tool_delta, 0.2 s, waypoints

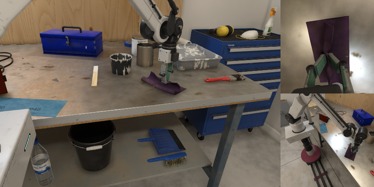R 132 387 862, 0 100 0, -69 0 -73, 5. Base. Camera 1290, 2 47 88, 100 -3 0

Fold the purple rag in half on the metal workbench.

R500500495500500500539 B500500500
